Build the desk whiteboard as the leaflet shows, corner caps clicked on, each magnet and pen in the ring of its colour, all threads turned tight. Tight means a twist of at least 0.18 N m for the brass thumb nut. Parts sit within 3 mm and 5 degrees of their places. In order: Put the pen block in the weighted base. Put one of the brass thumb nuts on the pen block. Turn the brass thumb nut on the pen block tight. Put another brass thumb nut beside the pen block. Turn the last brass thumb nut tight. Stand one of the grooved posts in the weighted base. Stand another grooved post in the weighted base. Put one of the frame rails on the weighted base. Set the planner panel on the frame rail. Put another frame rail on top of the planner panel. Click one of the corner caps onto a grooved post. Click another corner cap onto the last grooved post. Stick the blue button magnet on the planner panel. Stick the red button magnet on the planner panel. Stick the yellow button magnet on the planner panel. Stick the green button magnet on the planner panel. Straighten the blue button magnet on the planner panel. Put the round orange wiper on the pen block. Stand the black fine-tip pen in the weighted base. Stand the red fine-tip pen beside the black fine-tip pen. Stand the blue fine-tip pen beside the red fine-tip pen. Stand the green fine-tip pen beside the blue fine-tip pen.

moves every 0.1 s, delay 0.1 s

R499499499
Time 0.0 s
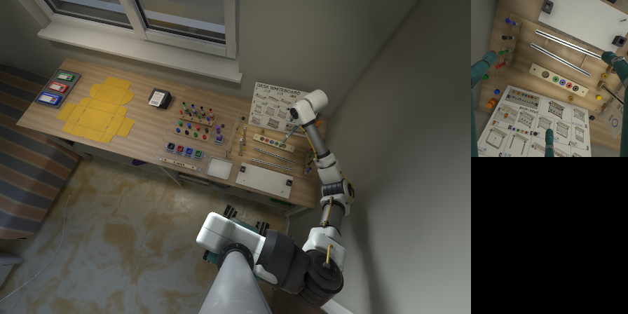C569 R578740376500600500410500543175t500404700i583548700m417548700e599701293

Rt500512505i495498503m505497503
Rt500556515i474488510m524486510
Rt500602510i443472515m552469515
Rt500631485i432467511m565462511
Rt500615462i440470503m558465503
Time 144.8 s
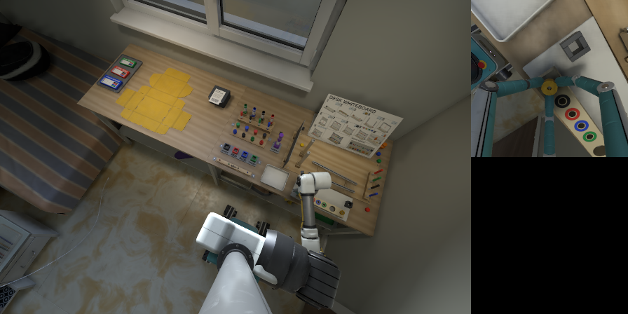C568 R595799313499600500600501496020t500484699i514508699m486508700e579741225

hold
hold
R499498500500506500500
R499498500500513500500
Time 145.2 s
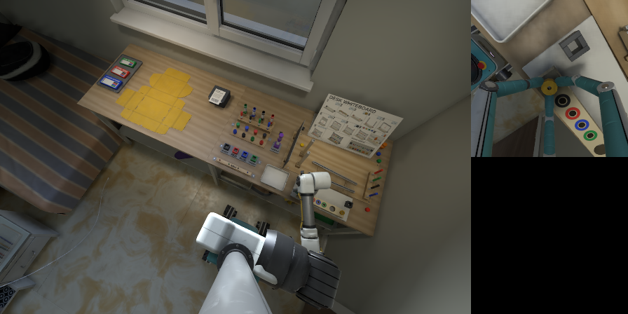C568 R595799313500600500600500494020t500483699i514508699m486508700e578742225

R499498500500518500500e489503503
R499498500500520500500
R499498500500520500500
R499498500500519500500
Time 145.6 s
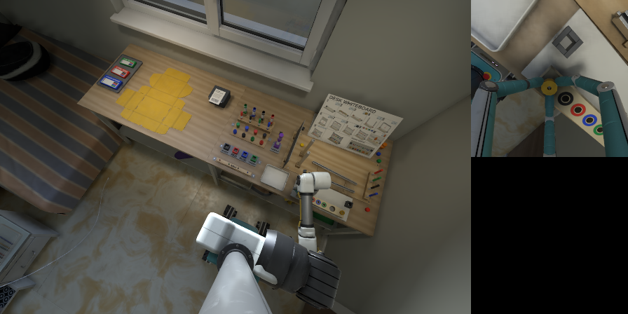C568 R595799313499600500597501475020t500483699i514508699m486508700e575743226

R499498500500513500500
hold
hold
R499498500500501499500i483494494m515486493
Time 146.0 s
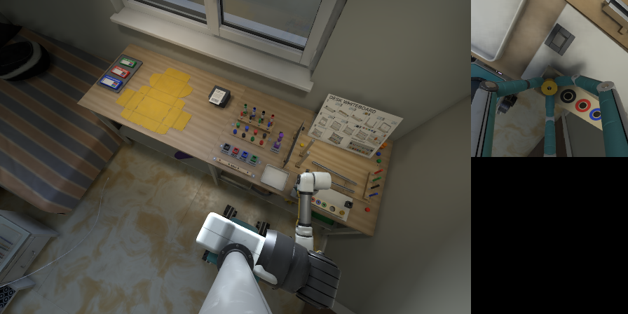C568 R596799313499600500592501462020t500484699i515507699m486509700e571744227

hold
hold
R499498500500503500500t500516495i479492492m519483491
R499498500500507500500t500525490i467486485m531477483
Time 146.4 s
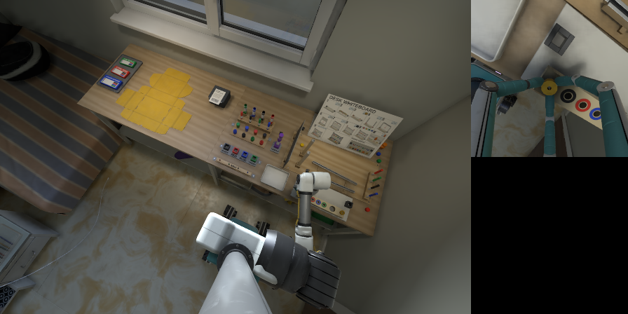C568 R596799313499600500592500461020t500484699i514508699m486509700e571744227

R499498500500509500500t500529488i463483481m535474480
R499498500500510500500m536474480
R499497500500509500500
R499497500500509500500m536474479
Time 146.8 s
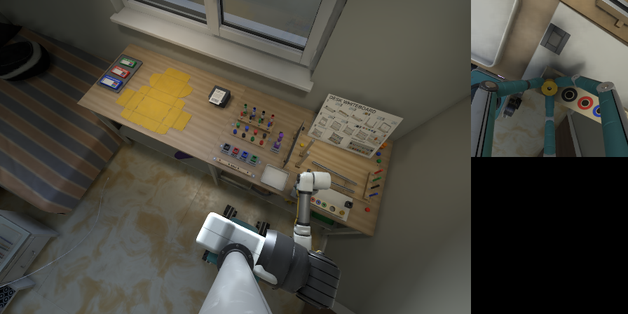C568 R596799313499600500588501452019t500485699i513508699m486508699e569744228

hold
hold
hold
R499497500501504500500
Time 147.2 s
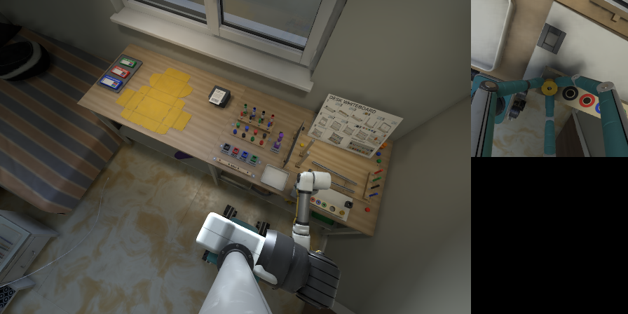C568 R596799313499600500585501447019t500484699i513508699m486508699e567745229

R499497500501507500500
R499497500500509500500
R499498500500510499500i463483481m535473479
R499497500500510499500e496501502
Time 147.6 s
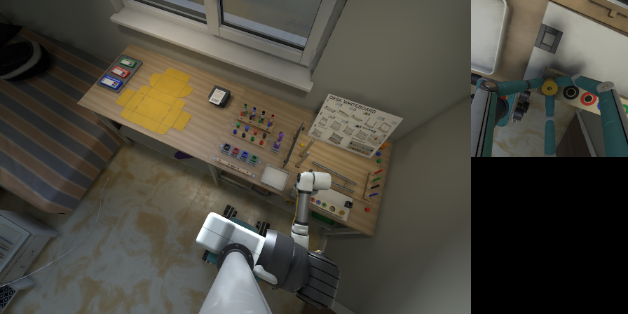C568 R595799313499600500581501441019t500485699i514508699m487509699e565745229

R499497500500510499500
hold
Ri462484481m534472480
hold
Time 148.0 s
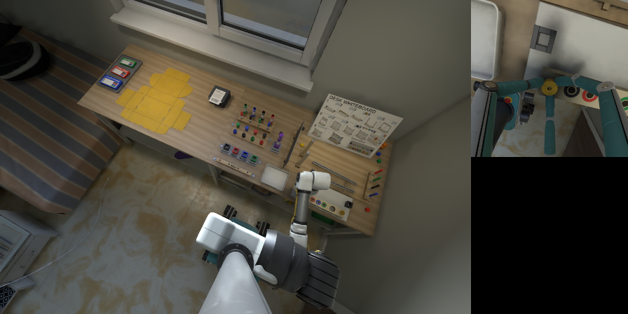C568 R596799313499600500575500434019t500485699i514507699m487509699e563745230

hold
R499497500500504500500
R499497500500507500500
R499498500500509500500i461485481m534471479
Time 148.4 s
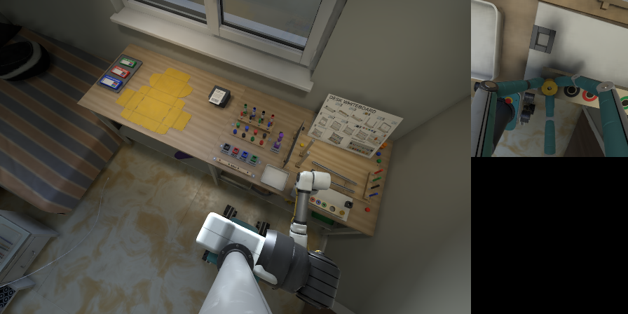C568 R595799313499600500573500432019t500485699i514507699m487509699e563745230

R499498500500510500500
R499497500500510500500
R499497500500510500500
hold
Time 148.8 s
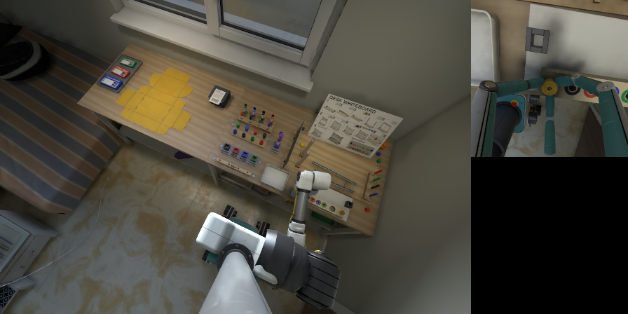C568 R596799313499600500565500424019t500485699i514507699m487509699e560746232

hold
hold
R499498500501504500500t500528489i461486481m534470479
R499498500501507500500
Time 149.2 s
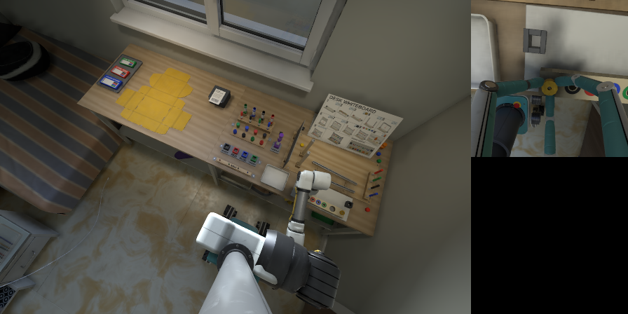C568 R596799313499600500563500422019t500485699i514507699m487509699e559746232

R499497500500510500500
R499497500500510500500
R499497500500510499500
R499498500500510499500i461487481m533469479
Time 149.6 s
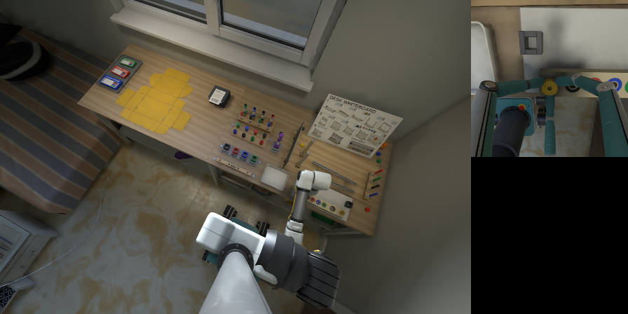C569 R596799313499600500555501416019t500485699i514507699m487509699e557746233

hold
hold
Ri460488481m533468479
hold
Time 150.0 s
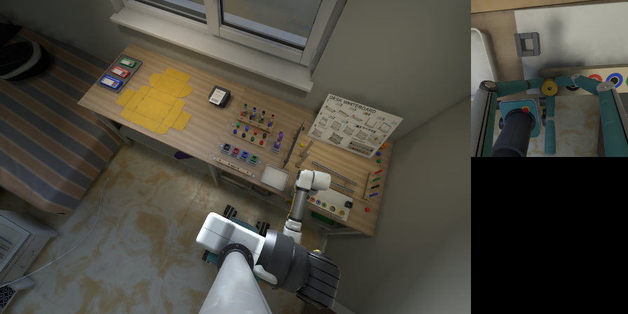C568 R596799313499600500549500413019t500485699i514507699m487509699e555746234

hold
R499497500500504500500i460489481m532467479
R499497500500508500500e498500502
R499497500500511500500
R499498500500511500500
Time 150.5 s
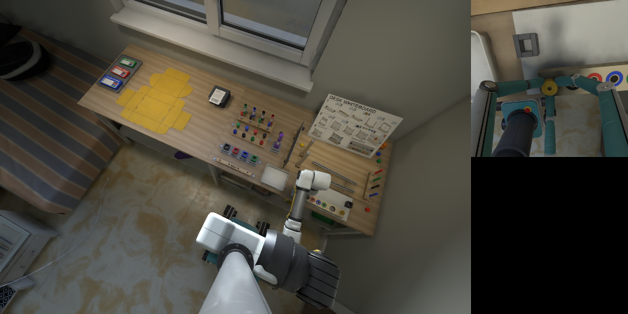C568 R596799313499600500545500411019t500485699i514507699m487509699e555746235

hold
hold
Ri460491481
Rm531466478
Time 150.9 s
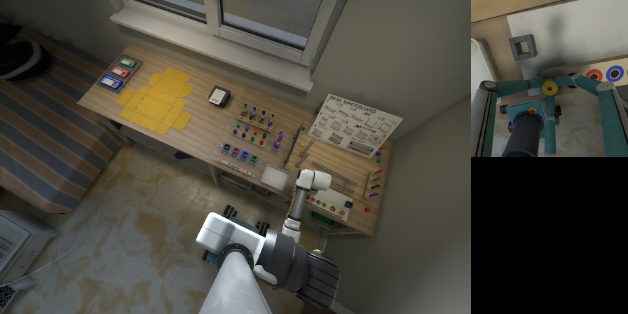C568 R596799313499600500539500408019t500485699i514507699m487509699e553746235

hold
Rt500521493i469493487m527479486
Rt500507498i489498497m509491497
Rt500499500i501500500m499500500
Rt500498500i501501500
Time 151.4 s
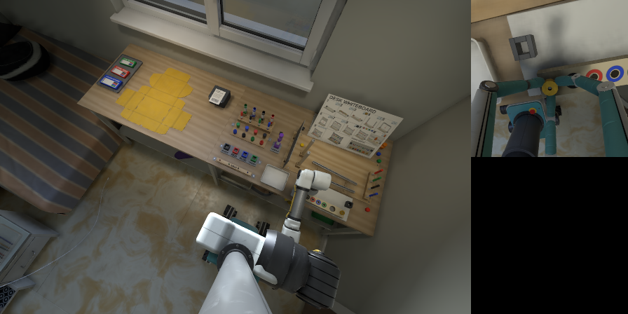C568 R596799313499600500539500408020t500484699i515508699m487511700e553746236

R499498499t500498500i501501500m498499500
Rt500498500i501502500m498500500
Rt500495500i504503500m494502500
Rt500495500i504503500m494502499
Rm496501499
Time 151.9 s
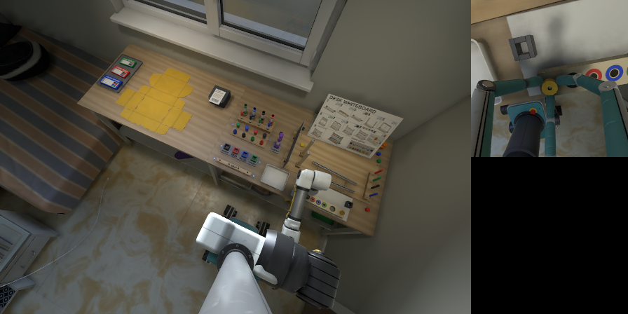C568 R596799313499600500538500407028t500480699i518509699m483512700e553746236

hold
Rt500499500i501501500m500499500
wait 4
R499499499
hold
hold
R499489500
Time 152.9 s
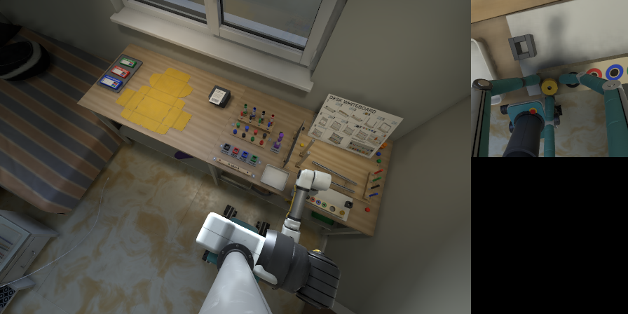C568 R596799313499600500538500407036t500476699i521512699m479512699e553746235

R499481500500498500500
R499479500500487500500
R499485499500473500500e524499491
R499491499500461500500e535497484
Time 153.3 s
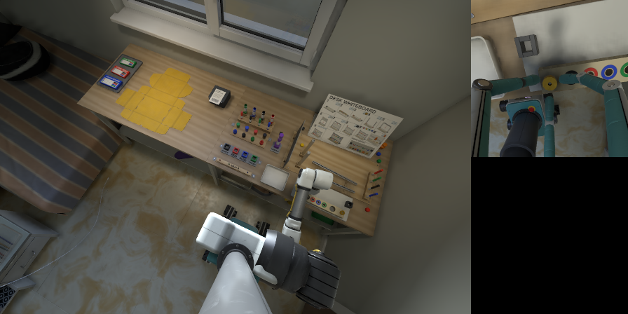C569 R596794313499600500545500411036t500476699i521512699m479512699e554746236

R499493499501455500500
R499495499501452500500
R499496499501452500500
R499497500500451500500
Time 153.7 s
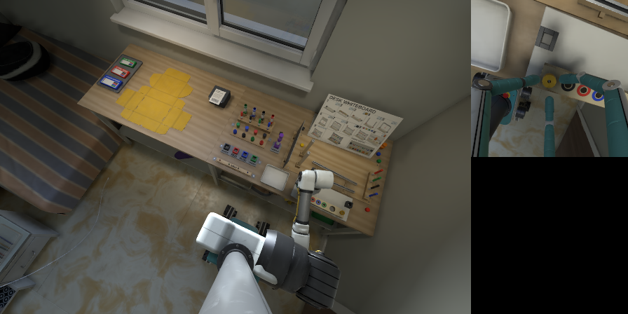C568 R596792313500600500588500452036t500476699i521512699m479512699e569744229

R499497500500451500500e543489487
R499496501500451500500
R499495501501452501500
R498492502501452501500
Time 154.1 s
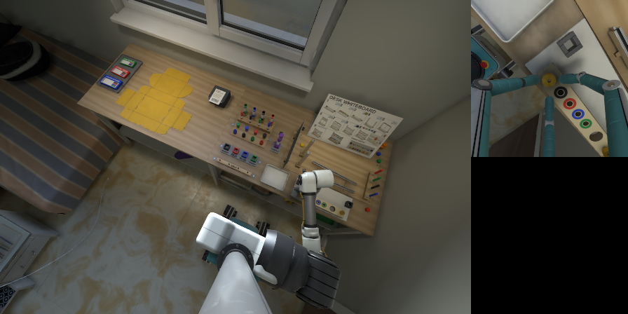C568 R596791313500600500600500500036t500476699i521512699m479512699e580741226

R499489503500452500500
R499482507500451500500e548476502
R500476510500450500500e564463507
R500467513500451500500e575450513
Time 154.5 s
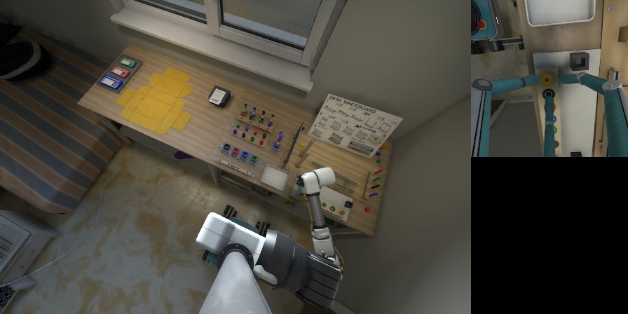C568 R596787315500600500584500555036t500476699i521512699m479512699e593736225

R501459514500452501500e571446518
R501452516500453501500e562444524
R500448519500452501500e554443528
R500447521500451501500e543448530
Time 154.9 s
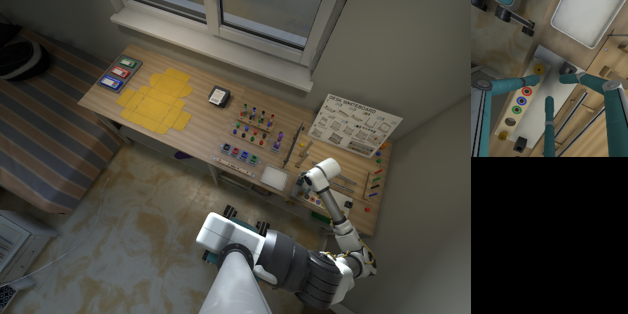C568 R596774320500600500540500592036t500476699i521512699m479512699e616719232

R501449522500450501500e536449531
R500453523500450501500e525458530
R500457523500450500500e521458529
R500462523500451500500e516462527
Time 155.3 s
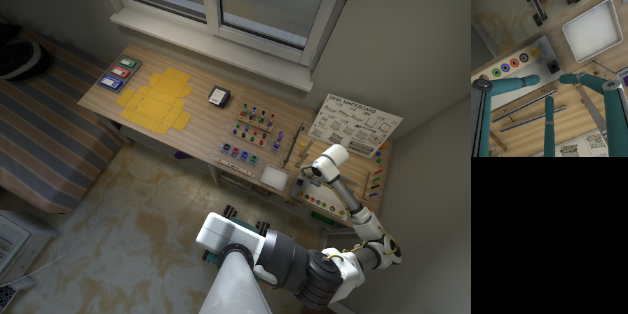C568 R596757328500600500482500598036t500476699i521512699m479512699e629702243

R501467523500452500500e512467525
R501474523500452500500
R500479522500452500500
R499484522500452500500
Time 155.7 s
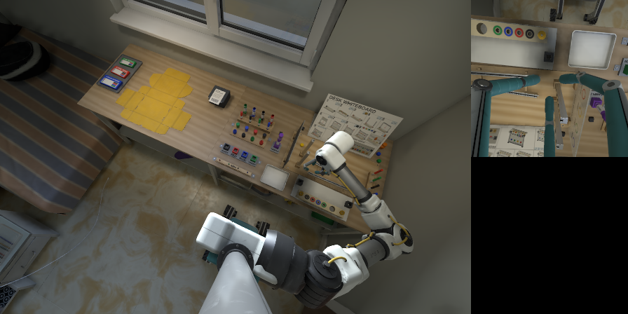C569 R597747336500600500431500573036t500476699i521512699m479512699e633691252

R499488521500452500500
R499492521500451500500
R499495520501449500500
R499498520501449500500
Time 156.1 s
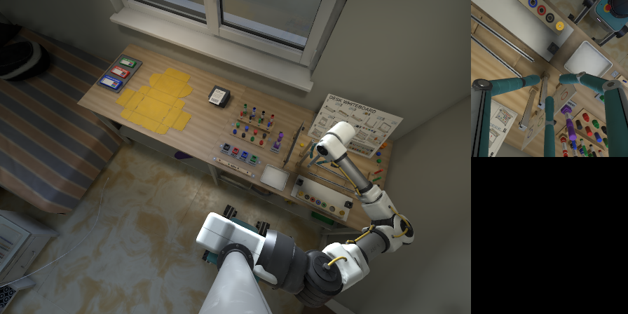C569 R598743343500600499403500524036t500476699i521512699m479512699e633687259

R500500520501451500500
R500502520500452499500
R499504520500452499500
R499507520501451499500
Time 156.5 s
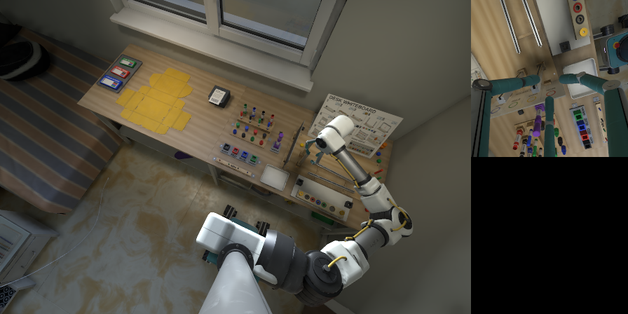C569 R598744350500600500406499466036t500476699i521512699m479512699e631684265

R499509519501452500500
R499511517501454500500
R499513515500459500500
R498517511500470500500
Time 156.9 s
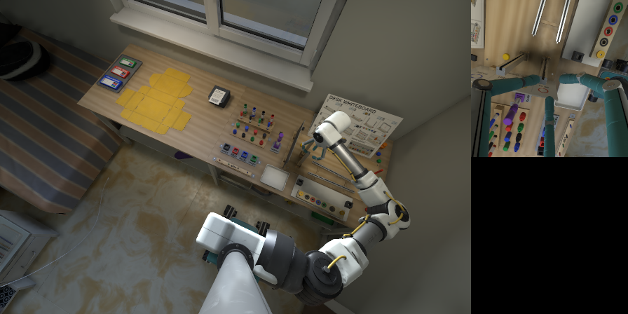C569 R598747356500600500438500422036t500476699i521512699m479512699e629683270

R498520507500481500500
R499523503501491500500
R498523500
R499518499
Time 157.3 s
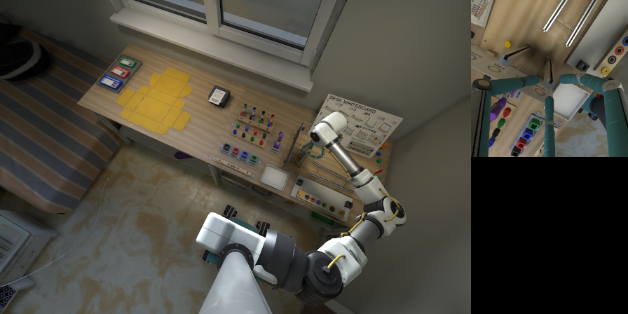C569 R598754359499600500457499410036t500476699i521512699m479512699e628684272

R498510499
R499505500
R498503499
hold
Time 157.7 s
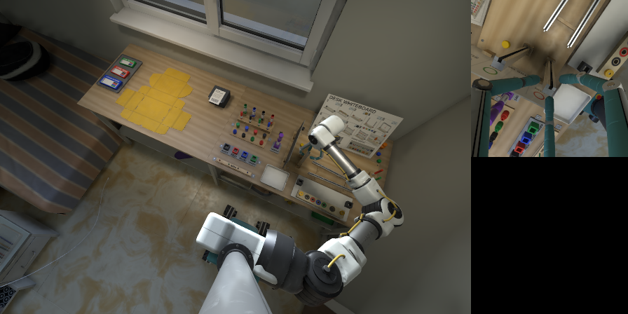C569 R598759359500600500458500409036t500476699i521512699m479512699e627686272

hold
hold
Rt500510501i490494501m510494501
R499499500
Rt500509500i490494500m511494500
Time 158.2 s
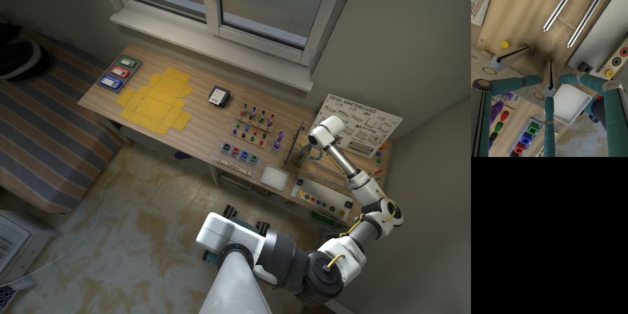C569 R598759359500600500457500409032t500478699i520511699m481511700e627687271

Ri493496499m507496499
Rt500504499i489495498m510494498
Rt500505499i486494497m514492497
Rt500507498i484494496m516493495
Rt500509498i482493494m519493493
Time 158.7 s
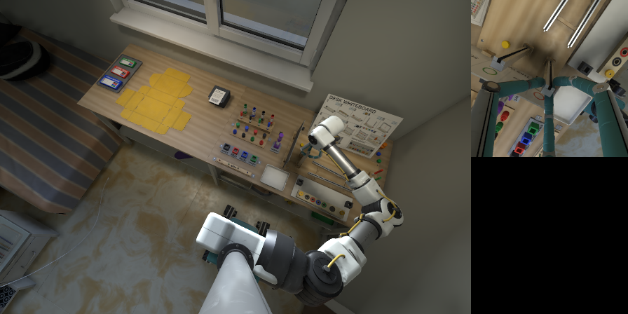C569 R598759359500600500457500409015t500485700i512505701m488505701e627687272

Rt500510497i479494492m520493492
Rt500511497m521494492
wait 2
R499490499
R499480499
R499470500
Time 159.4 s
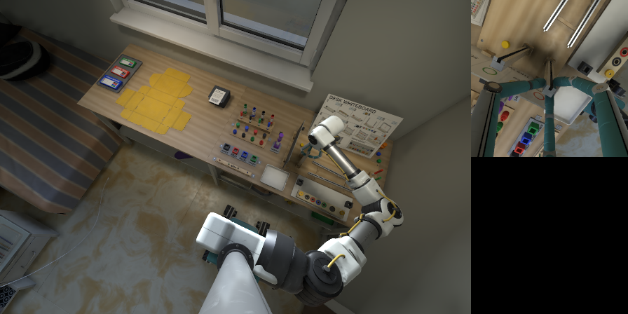C569 R598759359499600500457500409014t500487700i512506701m489507701e627686272

R498467499500501499500
R499472499500509499500
R502479497499519500500
R507484493499532500500
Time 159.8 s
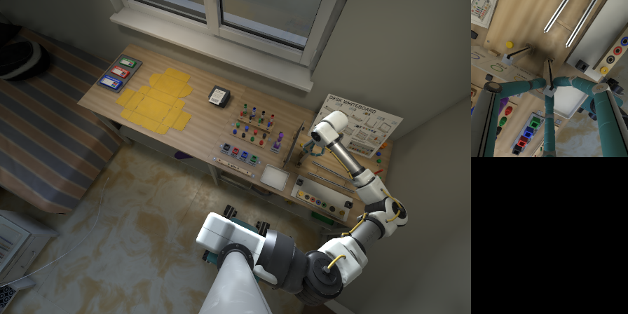C569 R598748359500600500453500412014t500487700i512506701m489507701e629682272

R513485488500541500500
R519485482500545500500e512496479
R524483477500546500500
R530482473499546500500
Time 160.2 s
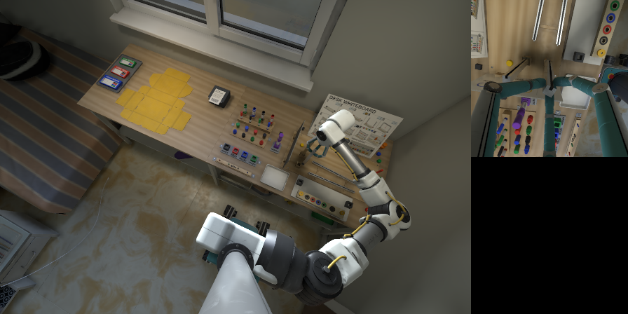C569 R602744356500600500422500437014t500487700i512506701m489507701e630682268

R534482470499546500500
R539482466499546500500
R542482463500546500500
R545482459500546500500
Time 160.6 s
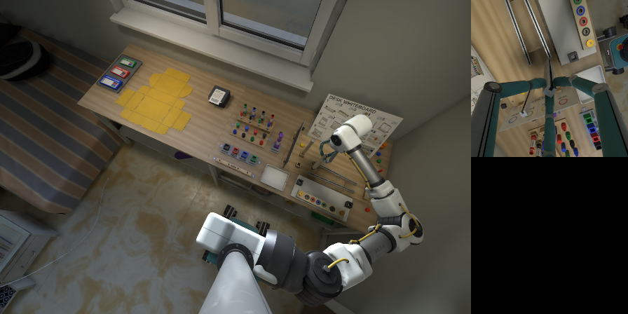C569 R614739346500600500401500487014t500487700i512506701m489507701e636680258

R548482457500546499500
R550482455499546499500
R551484453499546500500
R552487451499546500500
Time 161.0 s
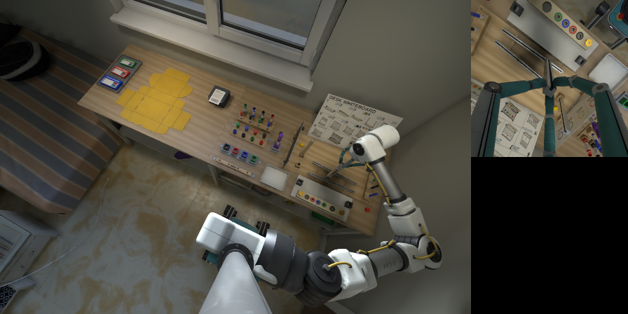C569 R630733332500600500408500540014t500487700i512506701m489507701e641676242

R552491450499546500500
R550497450499546499500
R547503451499546499500
R539510456500546499500
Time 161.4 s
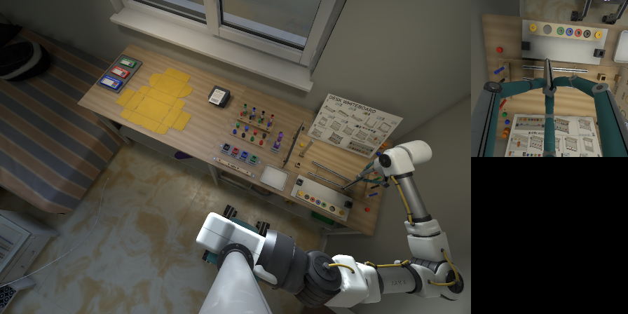C568 R650730313500600499449500586014t500487700i512506701m489507701e643668221

R531515461500546499500
R522518470500546499500
R515518479500546499500
R509517487500543499500e499495491
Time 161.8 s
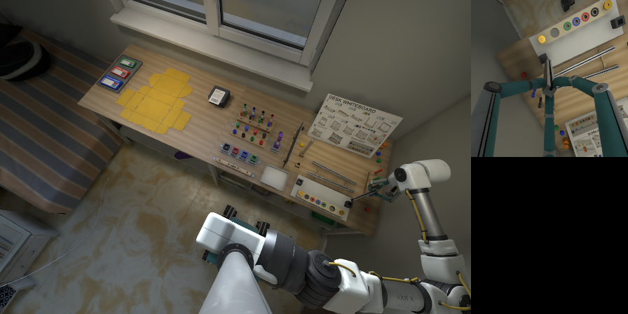C568 R660735302500600499494501600014t500487700i512506701m489507701e642664212

R504516493500538500500
R501516496500527500500
R499516498500516500500
R498513500
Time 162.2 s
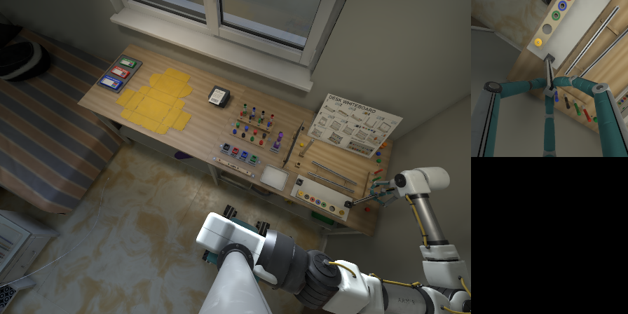C568 R663741298500600499539501592014t500487700i512506701m489507701e641663209

R498509500
R499504500
R499502499
hold
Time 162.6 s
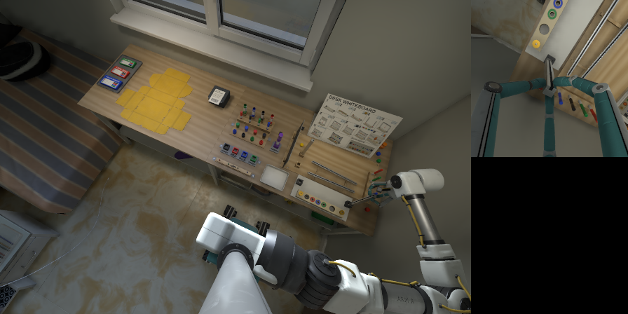C568 R663746298500600499544501590014t500487700i512506701m489507701e641664210

hold
R498499500
hold
hold
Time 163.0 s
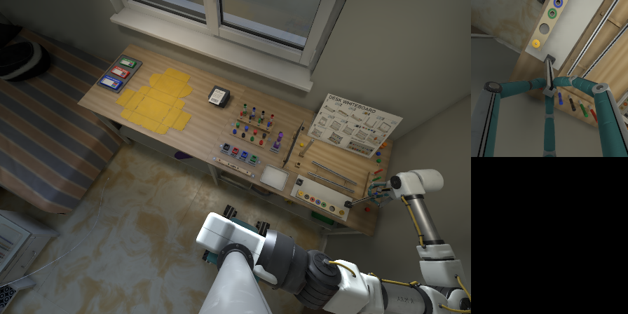C568 R663746298500600499544501590014t500487700i512506701m489507701e641664210

hold
R498498498501501499500
R498498498502501499500
R498498497503501498500
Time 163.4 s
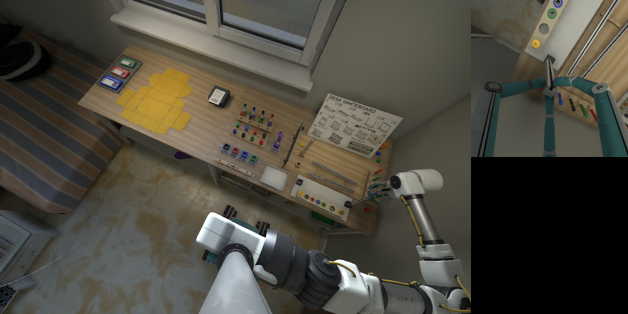C568 R663746298500600499544501590014t500487700i512506701m489507701e641664209

R498499497504501499500
hold
hold
R498498500
